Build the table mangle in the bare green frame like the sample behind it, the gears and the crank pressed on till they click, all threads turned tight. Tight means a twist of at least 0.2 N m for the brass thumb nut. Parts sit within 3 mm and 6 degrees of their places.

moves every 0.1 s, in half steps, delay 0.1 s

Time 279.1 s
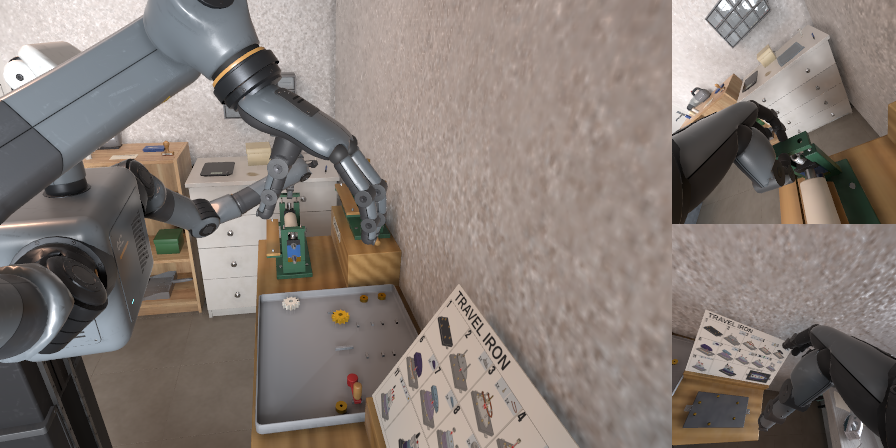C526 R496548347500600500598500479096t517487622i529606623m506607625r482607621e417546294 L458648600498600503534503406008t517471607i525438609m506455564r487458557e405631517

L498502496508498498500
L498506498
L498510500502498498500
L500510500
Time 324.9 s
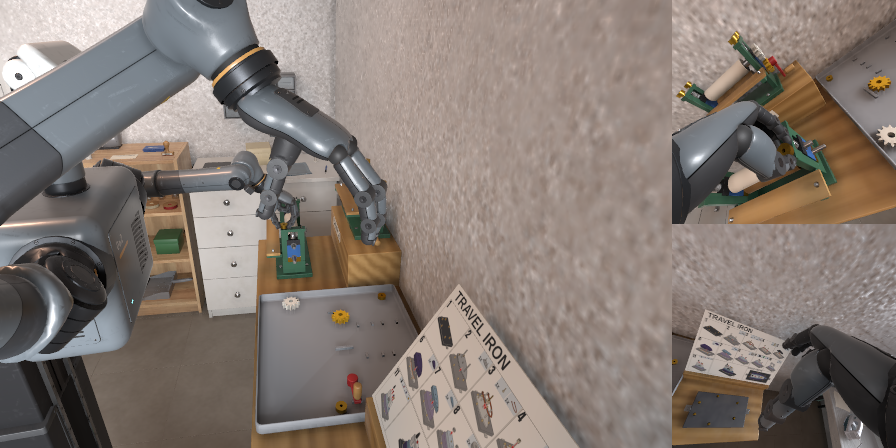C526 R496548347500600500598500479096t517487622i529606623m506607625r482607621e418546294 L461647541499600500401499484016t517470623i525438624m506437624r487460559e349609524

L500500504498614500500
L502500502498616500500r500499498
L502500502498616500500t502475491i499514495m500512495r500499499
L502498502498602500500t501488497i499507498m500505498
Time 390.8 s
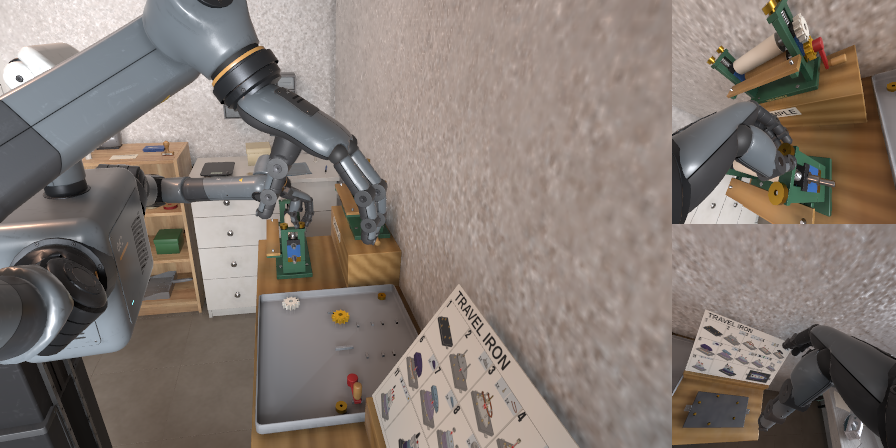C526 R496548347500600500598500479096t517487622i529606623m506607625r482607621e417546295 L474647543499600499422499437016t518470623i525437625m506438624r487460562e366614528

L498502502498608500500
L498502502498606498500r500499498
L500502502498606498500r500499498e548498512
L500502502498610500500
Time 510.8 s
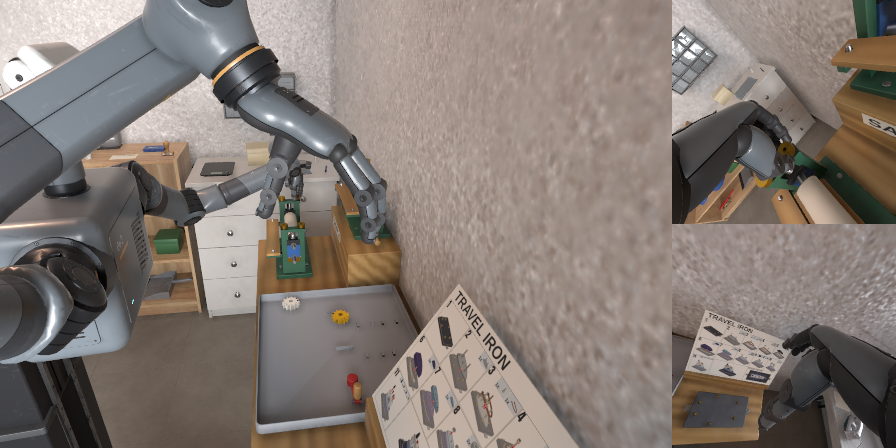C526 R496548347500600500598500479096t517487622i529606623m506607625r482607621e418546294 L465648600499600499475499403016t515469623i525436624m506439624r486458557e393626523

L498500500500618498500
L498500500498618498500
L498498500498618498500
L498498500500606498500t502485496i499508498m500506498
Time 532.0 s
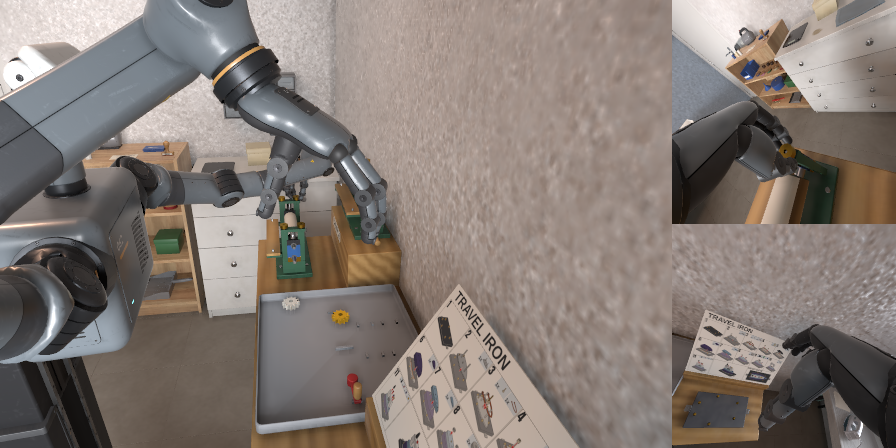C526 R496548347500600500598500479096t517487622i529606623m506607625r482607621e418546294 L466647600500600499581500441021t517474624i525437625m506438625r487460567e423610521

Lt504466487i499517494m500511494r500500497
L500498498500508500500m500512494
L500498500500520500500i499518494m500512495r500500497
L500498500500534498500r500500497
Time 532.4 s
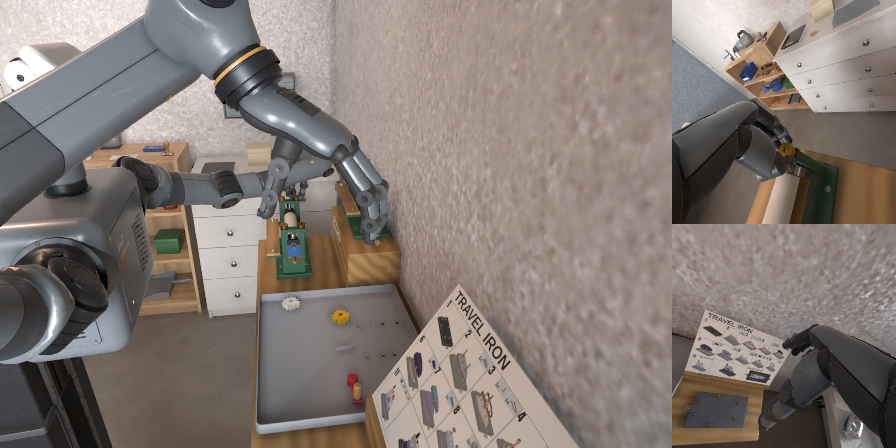C526 R496548347500600500598500479096t517487622i529606623m506607625r482607621e418546294 L466648600499600499578500437016t516470623i525437625m506438624r487460564e422611521

L500498500500544498500t504470488i498519493e439532517
L500498500500548500500t504466485i498522491m500514493r500500497
L500498500500550500500t504462482i498524490m500516492
L502498500500550500500t505460480i498525489m500516492r500500497
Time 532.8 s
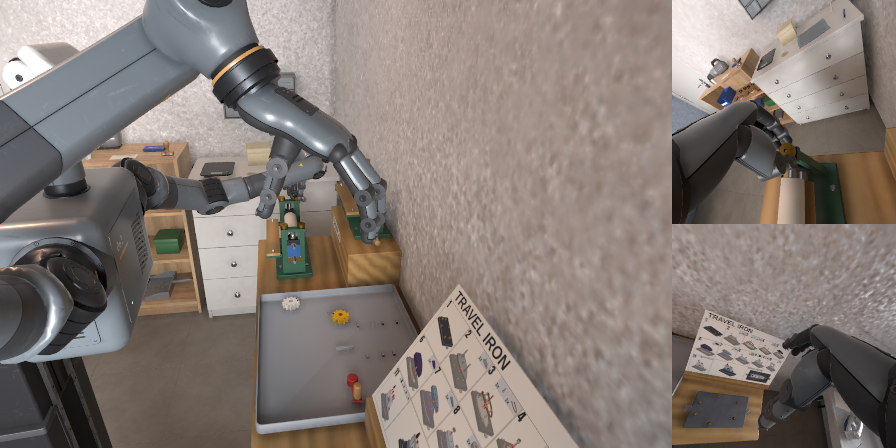C526 R496548347500600500598500479096t517487622i529606623m506607625r482607621e418546294 L466647600500600500555500416015t517470623i525437625m506440624r487459560e411617524

L502498500500550500500r500499497
L500498500500540498500i498525489
L500498500500528498500
L502498502500520500500r500499499
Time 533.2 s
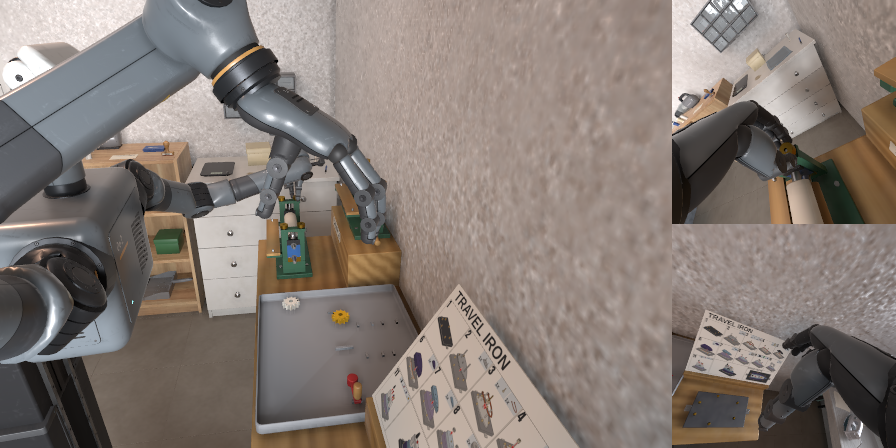C526 R496548347500600500598500479096t517487622i529606623m506607625r482607621e418546294 L466647600500600500526500403014t520469623i525437625m506440624r487459557e400621525

L502498500500518500500
L502498500500516500500
L502498500500516500500
L502498500498518500500t500461480r500499500
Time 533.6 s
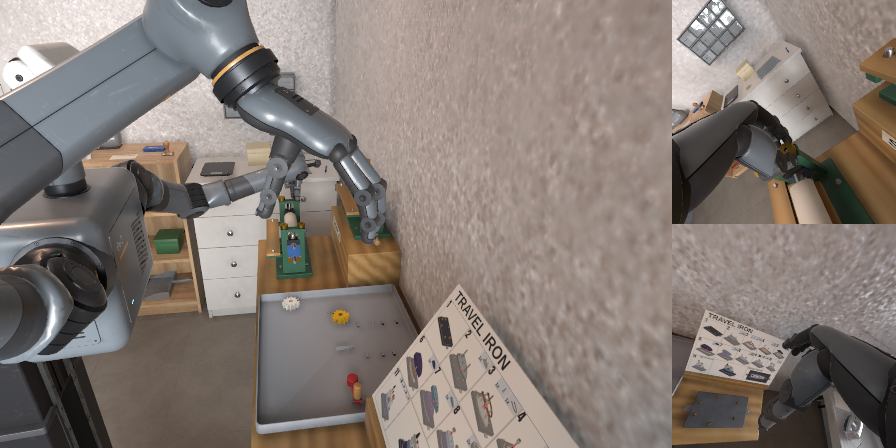C526 R496548347500600500598500479096t517487622i529606623m506607625r482607621e418546294 L465647600500600500514500401014t521469623i525437625m506441623r486458556e396622526

L502498500498518500500
L504498500500518500500
L500500500500494500500
hold
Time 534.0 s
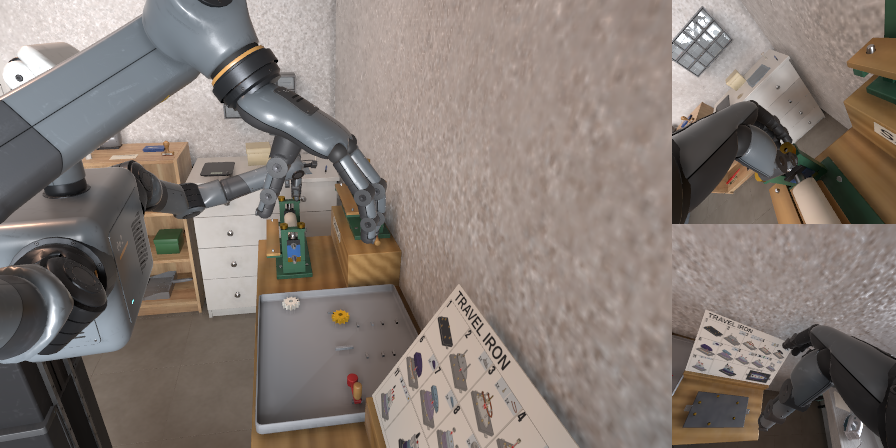C526 R496548347500600500598500479096t517487622i529606623m506607625r482607621e418546294 L465647600500600499503499400014t520469623i525437625m506441623r486457556e393622526

hold
hold
hold
L502500498500512500500
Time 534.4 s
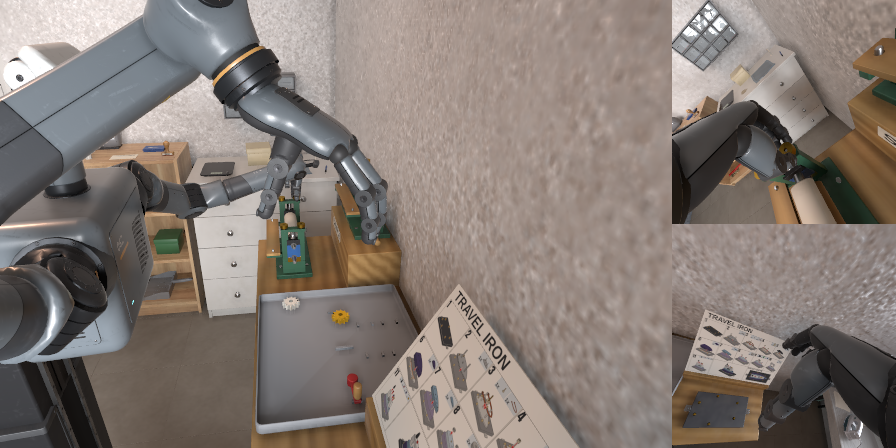C526 R496548347500600500598500479096t517487622i529606623m506607625r482607621e418546294 L466648600500600499509499400014t519469623i525437625m506440624r486457556e394622526

L502500498500524500500t500460479i498526489
L502500498500530500500
L500500500500528500500
L500500500500522500500
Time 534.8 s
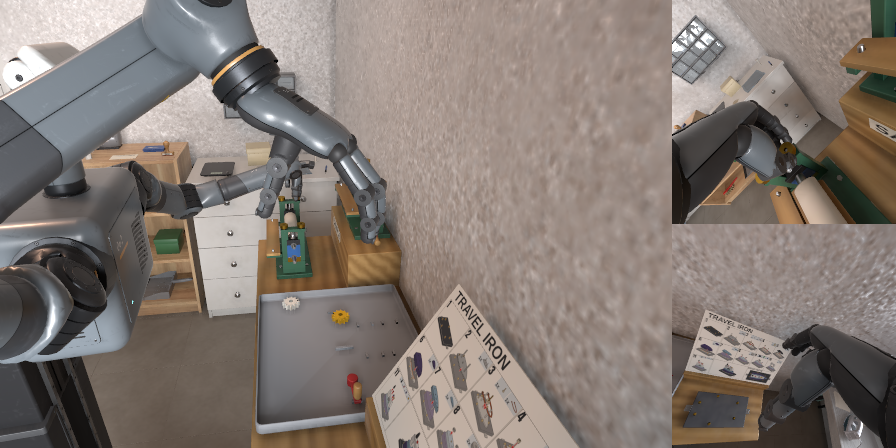C526 R496548347500600500598500479096t517487622i529606623m506607625r482607621e418546294 L465648600500600500493500400014t519469623i525437625m506440624r486457556e391622526

L502500500500516500500
L500500500500500500500
hold
hold
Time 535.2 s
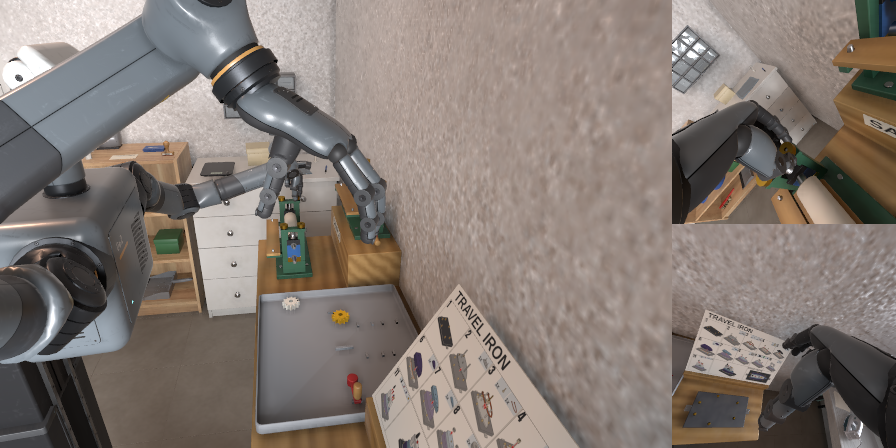C526 R496548347500600500598500479096t517487622i529606623m506607625r482607621e418546294 L465648600500600500488500401014t518469623i525436625m506440624r486457556e389622526

hold
Lt500461479i498527488
Lt500464483i498524490m500514494
Lt499483494i499511496m500506497
Lt501500500i500499500m500500499
Lt500501500m500499500
L502500500t500502500i500499500m500498500
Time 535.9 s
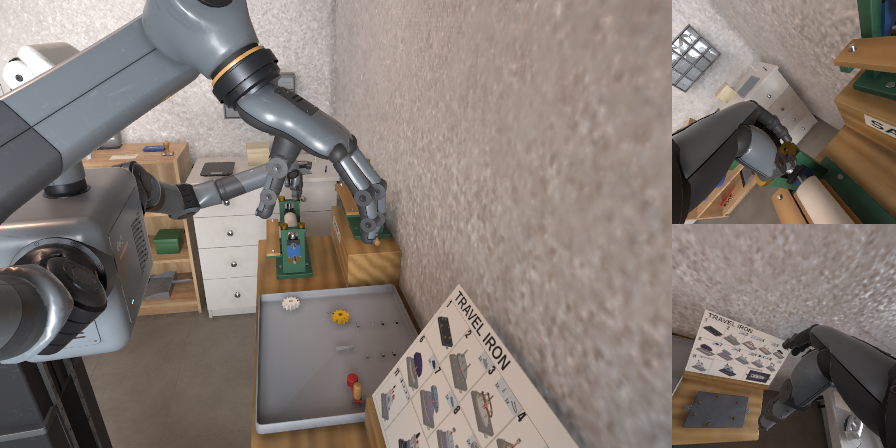C526 R496548347500600500598500479096t517487622i529606623m506607625r482607621e418546294 L465647600500600500488500401017t519470623i525434625m506439624r486457556e389622526

Li500499500m500498500
Lt499503500i500497500m500496500
Lt498507500i501493499m500491500r500502504
Li500495499m500490500r500503506
Lt499504500i500498499m500494500r500502507
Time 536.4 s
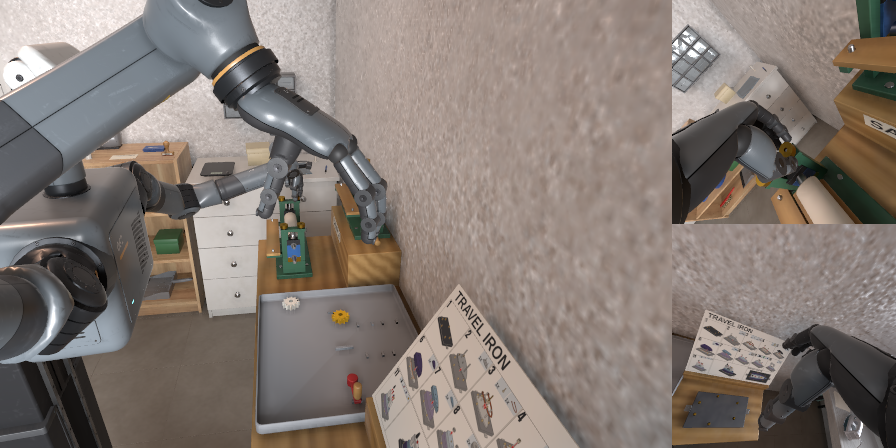C526 R496548347500600500598500479096t517487622i529606623m506607625r482607621e418546294 L466648600500600500488500401025t518474623i526431625m506434624r486457557e389622526

Lt499500500m500499501r500501506
Li500501500r500500504
Lr500500503
Lm500501500
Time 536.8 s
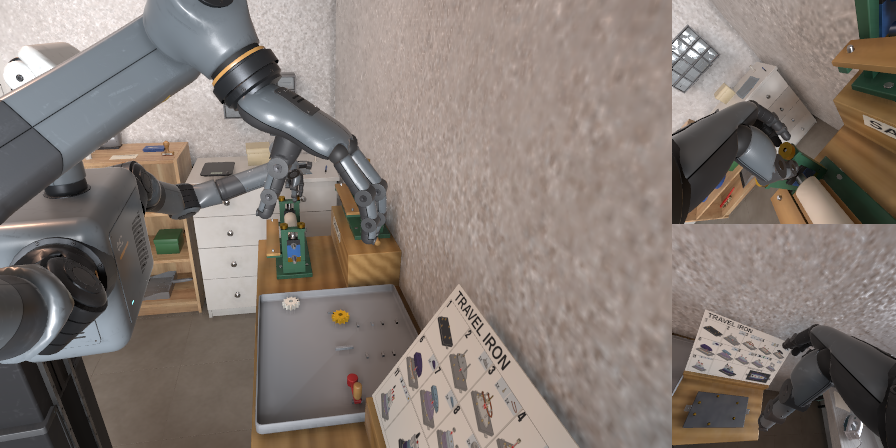C526 R496548347500600500598500479096t517487622i529606623m506607625r482607621e418546294 L466648600500600500487500401032t517477623i526429624m506428625r487460565e389622526

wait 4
L498500502
hold
hold
hold
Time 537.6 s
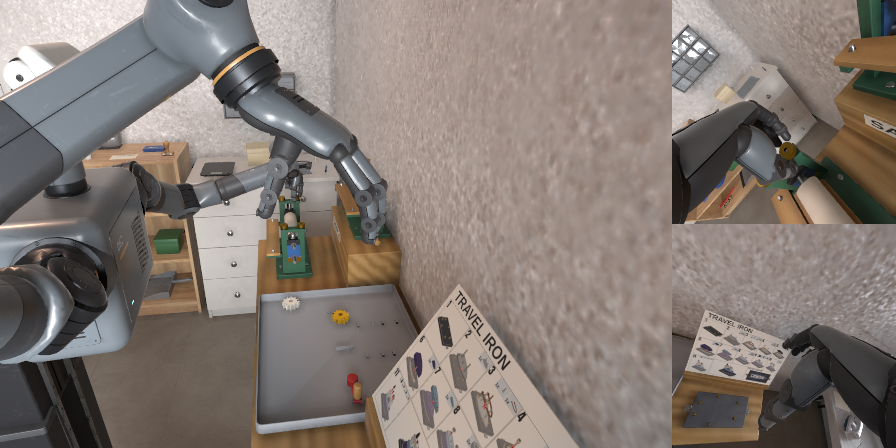C526 R496548347500600500598500479096t517487622i529606623m506607625r482607621e418546294 L465648600500600500487500401032t517477623i526429625m506429625r487460567e389622526

L500486500
L500470498
L502458496
L502458490500502500500t500504500i500497500m500497500
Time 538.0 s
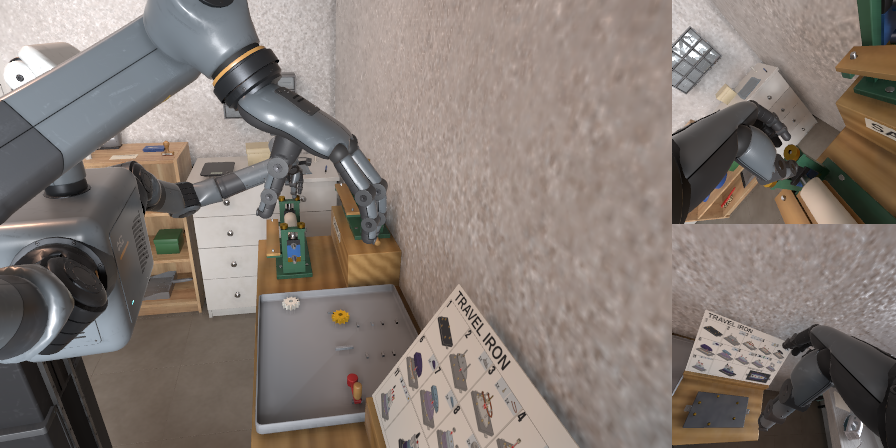C526 R496548347500600500598500479096t517487622i529606623m506607625r482607621e418546294 L465644600500600500487500401031t517477623i526429625m506429625r487460567e389621527

L511468470500508500500t500509500i501491500m500491500
L518484447500516500500t500513500i501487500m500487500
L528494421500524500500
L532498405500530500500
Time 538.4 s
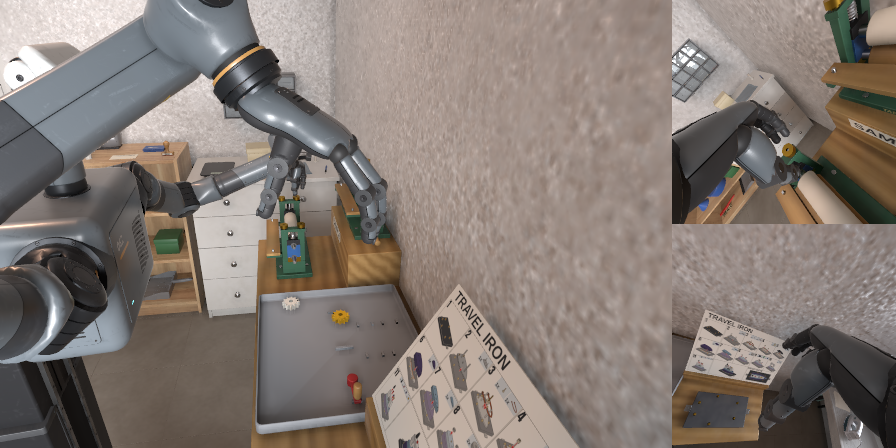C526 R496548347500600500598500479096t517487622i529606623m506607625r482607621e418546294 L468638592500600500479500402051t517486623i527419625m506419625r487460567e389621527

L535498397498530500500e484518489
L535500397498530502500e488514491
L535500397498532502500e494514492
L537502398498532500500
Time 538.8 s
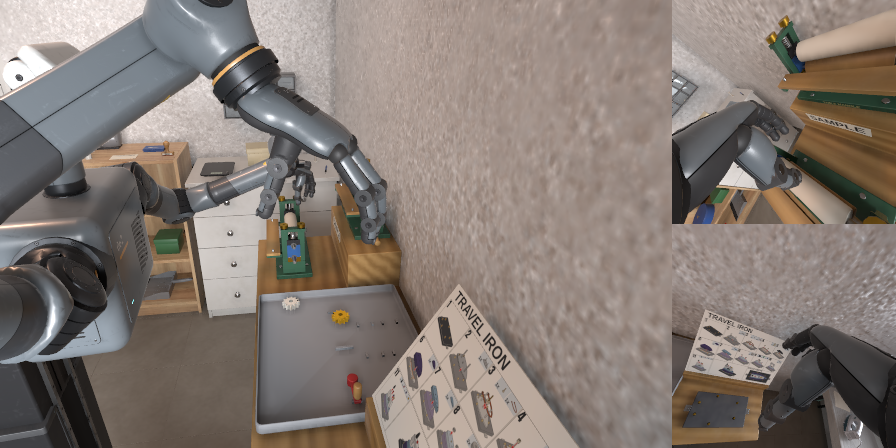C526 R496548347500600500598500479096t517487622i529606623m506607625r482607621e418546294 L476638570500600500458500409058t516490623i527416625m506416625r487460567e385625524

L537508400498530500500
L535516399498530500500
L534524401500530500500
L532534403500530500500
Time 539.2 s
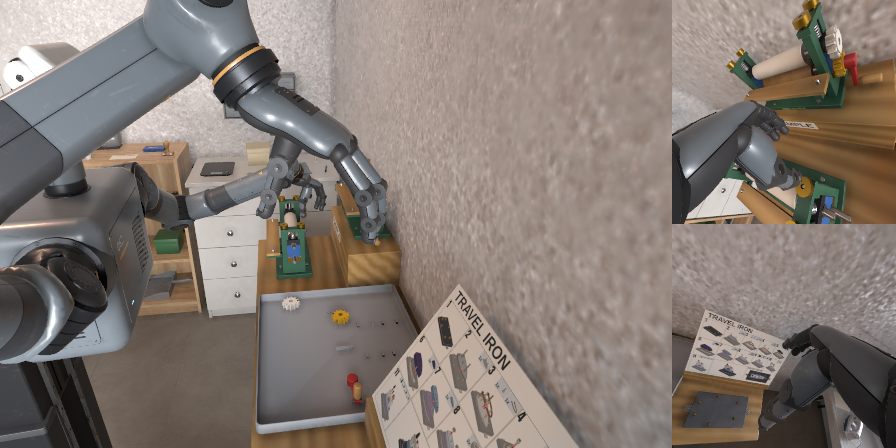C526 R496548347500600500598500479096t517487622i529606623m506607625r482607621e418546295 L483640549500600500438500421058t516490623i527416625m506416625r487460567e386629522

L532544409498528500500
L530550411498528500500e501516486
L530552411498528500500e503516486
L530554411498526500500e507518484
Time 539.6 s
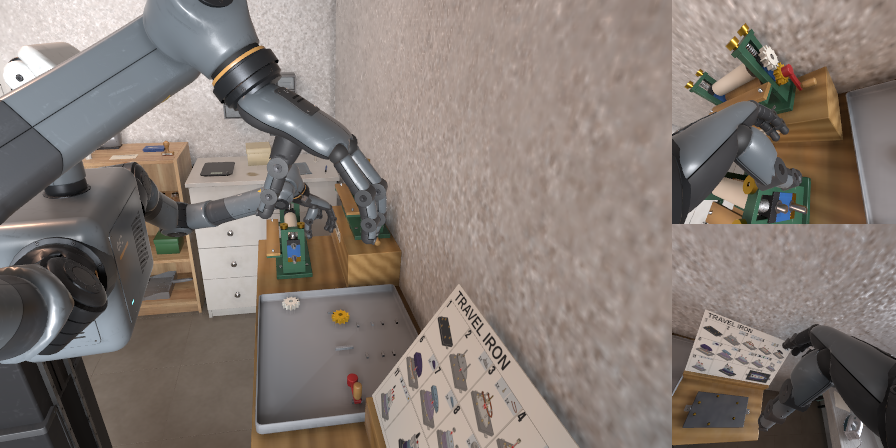C526 R496548347500600500598500479096t517487622i529606623m506607625r482607621e418546294 L490649529499600500423500436058t516490623i527416625m506416625r487460567e387633519

L530554411498526500500
L530552413500526498500
L532554411500526498500
L530554411500528500500
